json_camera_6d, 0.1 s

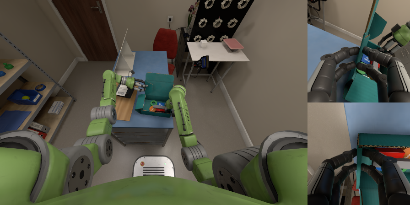R 128 52 770, 1 39 92, -100 -6 4, 2, tips 19 -8 146, 18 11 145, -18 9 145, -18 -10 145. L -58 -117 771, 92 22 33, 15 58 -80, 2, tips 18 13 143, 18 -5 141, -18 -13 142, -18 2 139. Base. Head 0 57. Camera 1578, 0 -54 -84
{"right": {"position": [0.128, 0.052, 0.770], "rotation": [-0.069, 0.919, -0.387, -0.998, -0.058, 0.039], "gripper": 0.002, "thumb": [0.019, -0.008, 0.146], "index": [0.018, 0.011, 0.145], "middle": [-0.018, 0.009, 0.145], "ring": [-0.018, -0.010, 0.145]}, "left": {"position": [-0.058, -0.117, 0.771], "rotation": [0.367, -0.782, -0.503, 0.153, 0.584, -0.797], "gripper": 0.002, "thumb": [0.018, 0.013, 0.143], "index": [0.018, -0.005, 0.141], "middle": [-0.018, -0.013, 0.142], "ring": [-0.018, 0.002, 0.139]}, "base": [0.000, 0.000, 0.000], "head": [0.002, 0.998]}

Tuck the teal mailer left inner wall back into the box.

{"right": {"position": [0.125, 0.053, 0.772], "rotation": [-0.064, 0.920, -0.387, -0.998, -0.056, 0.031], "gripper": 0.000, "thumb": [0.018, 0.023, 0.124], "index": [0.018, -0.032, 0.113], "middle": [-0.018, -0.031, 0.115], "ring": [-0.018, 0.031, 0.115]}, "left": {"position": [-0.052, -0.115, 0.774], "rotation": [0.363, -0.790, -0.494, 0.154, 0.574, -0.804], "gripper": 0.000, "thumb": [0.018, -0.005, 0.134], "index": [0.018, 0.012, 0.132], "middle": [-0.018, 0.016, 0.127], "ring": [-0.018, -0.015, 0.129]}, "base": [0.000, 0.000, 0.000], "head": [0.001, 0.998]}
